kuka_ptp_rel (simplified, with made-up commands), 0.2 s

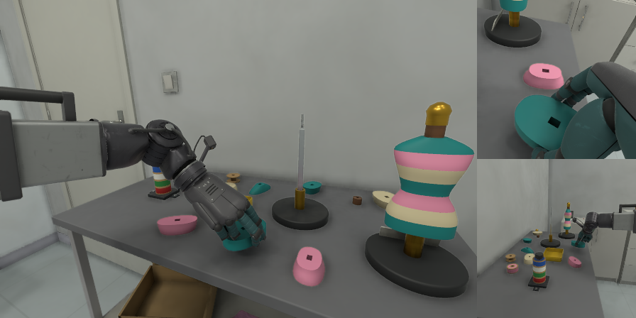R joints 10 84 66 -42 -68 113, 653 -224 852, 41 -10 -91, -23 -97 0, 55, tips 16 13 122, 24 84 123, 6 82 123, -8 28 66, -16 31 57. Torso joints 587. Base. Camera 337 -430 1094, 80 54 -25, 55 -83 -4

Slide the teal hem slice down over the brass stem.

PTP_REL {A1 2.06, A2 2.42, A3 20.1, A4 -0.19, A5 -4.81, A6 1.82}
GRIP(40.2)
